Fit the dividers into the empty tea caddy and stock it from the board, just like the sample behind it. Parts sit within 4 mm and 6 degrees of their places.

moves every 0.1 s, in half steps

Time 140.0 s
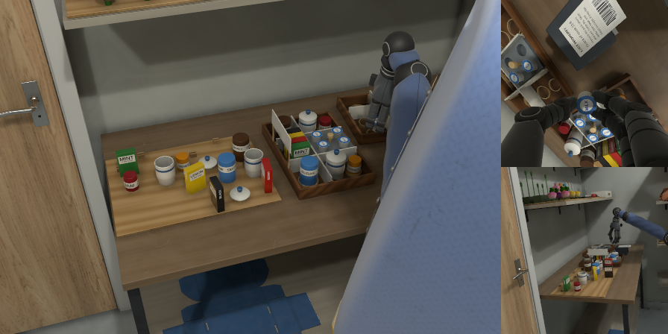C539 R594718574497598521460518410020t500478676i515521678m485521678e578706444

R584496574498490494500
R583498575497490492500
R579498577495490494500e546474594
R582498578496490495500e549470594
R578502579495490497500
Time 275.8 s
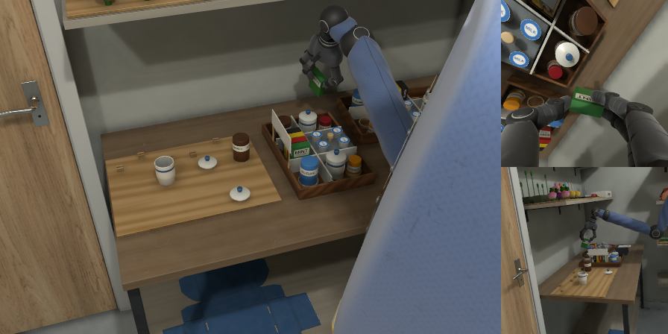C539 R555708618496589545431465564039t500467677i515520676m485538679e595697475

R604496540502526503500m500485497
R604494540502526503500t500509498
R602494539504526505500i500501500m500484497
R598492537504526505500t500510498m500482496
R590496533502524503500
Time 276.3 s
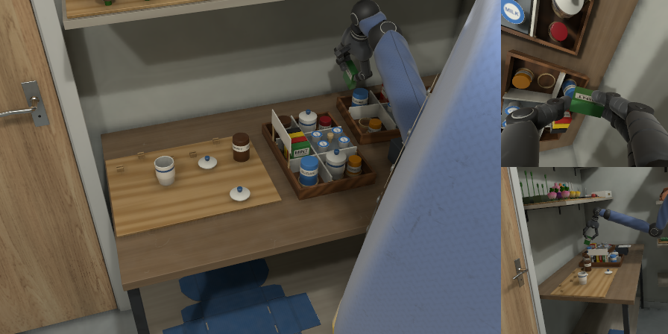C539 R580707628502589546447462576040t500467677i515521676m485538679e606695480

R578494530501518502500
R564498523498514501500
R552500520494512499500
R545506518488510497500
R541510516483506498500
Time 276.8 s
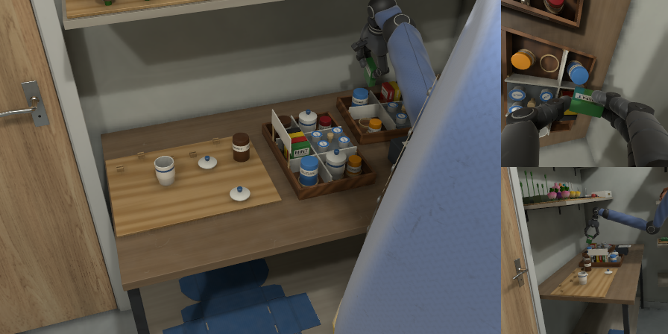C539 R597709636507591540458466585040t500467677i515521676m485538679e611691487

R541514516484504500500
R536518513484504500500
R532522511486502498500
R525522509486500498500
R519526505486500498500
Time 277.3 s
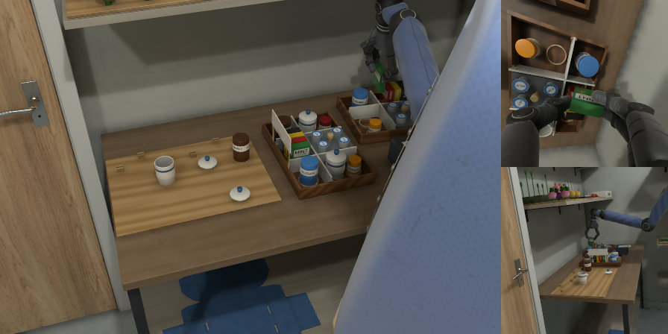C539 R606716639508596527460479589040t500467677i515521676m485538679e610685495

R515528503489502499500
R510530503489502499500
R506536501486500501500
R503540500484500500500
R502538499487500500500
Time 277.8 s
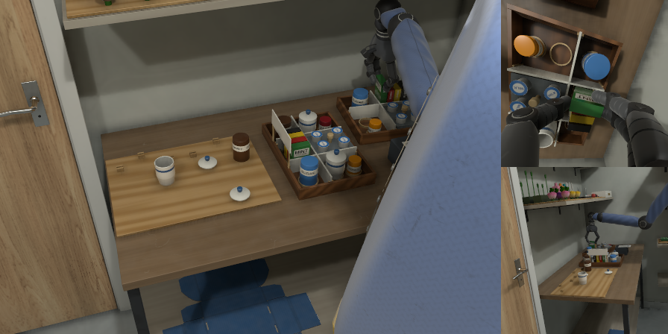C539 R608726640509599514460491591040t500467677i515521676m485538679e610680502

R500526497
R499512496498500501500
hold
hold
hold
hold
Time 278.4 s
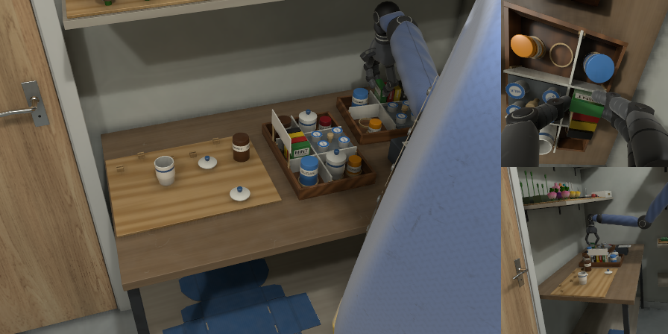C539 R608729640509599512460492591040t500467677i515521676m485538679e610679503

R500496500
hold
R500494500
hold
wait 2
R502498499
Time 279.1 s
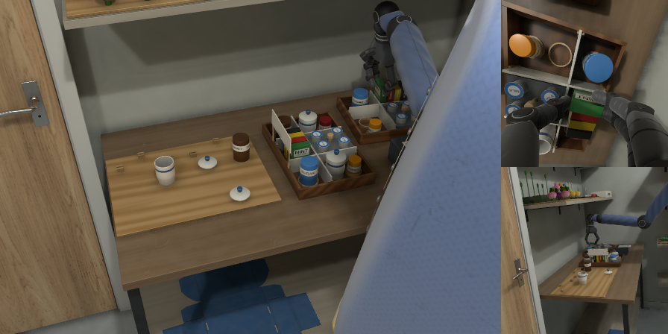C539 R608729641509599512460492591040t500467677i515521676m485538679e610679503

R500500503500498500500
R500502503
R500504500
R500506497
R496502495
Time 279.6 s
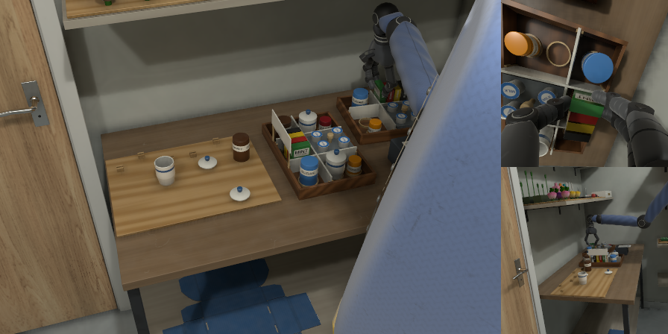C539 R607731642509599512460493591040t500467677i515521676m485538679e610678504

R495498494
R497498492t500510497m500484496
R501498494498500501500
R502500496
R504500499498500504500t500511497i500499499m500483496
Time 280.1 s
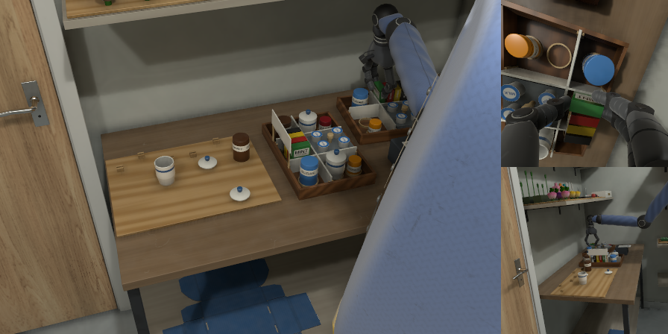C539 R607732641508599511460493591040t500467677i515521676m485538679e610678504

R507500502495500507500t500512496i500498499m500482496
R508498504492500509500t500513497
R509500505490500510500m500481496
R509500505492500509500t500514497i500498500m500480496
R505498503495500507500t500513496i500499500m500482496
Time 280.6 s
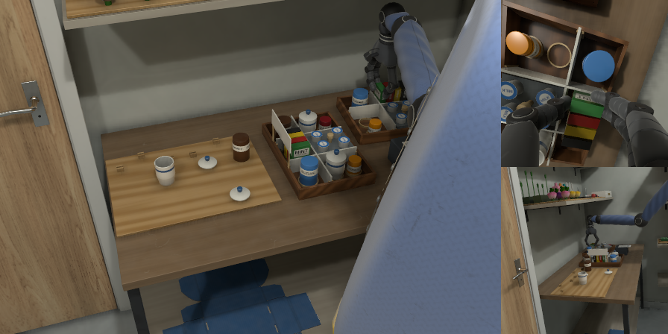C539 R609734643500600505460496592039t500467677i515519675m485538679e607674509

R502498499t500512496m500483496
R500502497t500510497i500502500m500484496
R500502497t500509498i500502501m500484497
Rt500510497m500482496
Rt500512497i500499500m500481496
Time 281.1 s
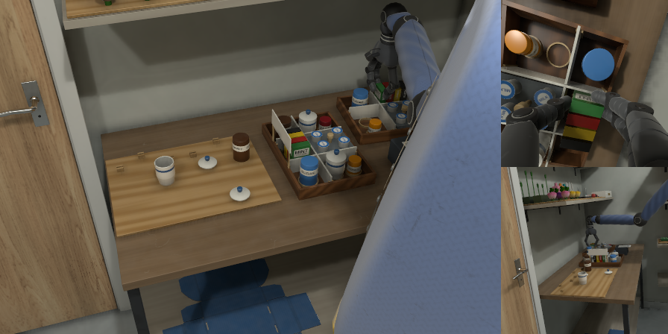C539 R609734643499600504460496592039t500467677i515521676m485538679e607673510

hold
hold
R499498498t500508498m500487498
R498498501t500502500i500501501m500497500
Rt500499500i500502500m500501500
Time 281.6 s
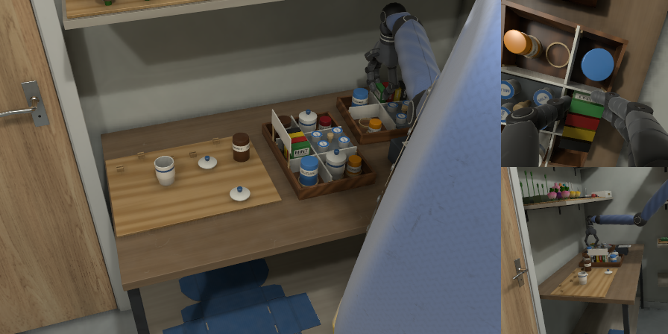C539 R609735643499600504460496592039t500467677i515519676m485538679e607672510

Rt500498500i500503500m500502500
Rt500497500i500504500m500503500
Rt500495500i500508501m500505500
Rt500494499i500515501m500505499
Rt500496500i500514502m500501500
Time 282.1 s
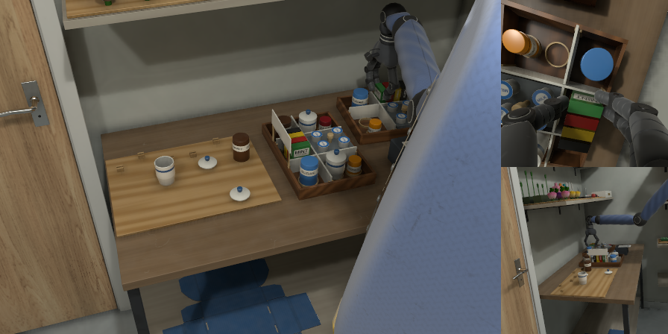C539 R609735644499600504460496592050t500462677i515526676m485543679e607672510

Rm500497499
Ri500505501m500495500
R500492497
R498478497
R495460497m500499500
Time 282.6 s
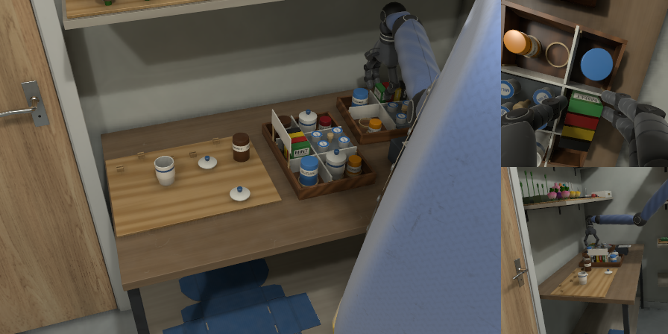C539 R609733644499600504460496592058t500459677i515539678m485540678e607672510

R481448495
R465448495500502500500t500501500i500499500m500499500
R445458495498506501500t500505499i500497499m500496499
R431472496498510501500t500501500i500499500m500499500
R413484493498516501500t500505499i500496499m500496499
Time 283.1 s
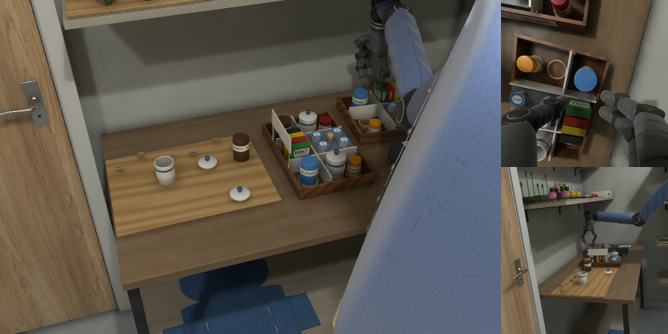C539 R598723643499600504464496593053t500462676i515537678m485537678e600672511

R397490490498522501500t500499500i500500501m500500501
R389490486498524501500t500499500m500501500
R391488485498526501500m500501500
R391490479498526501500i500501500
R392492476498526501500
